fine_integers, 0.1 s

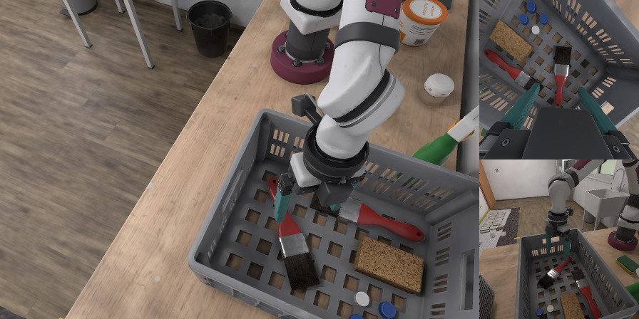R 424 -245 153, 8 -2 -100, -17 -99 0, 80. Camera 532 -412 602, -45 20 -87, 38 93 2
42367,-24533,15256,31171,-2691,1228,7997

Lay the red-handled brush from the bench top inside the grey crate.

40736,-23611,19857,31223,-2708,1081,7997
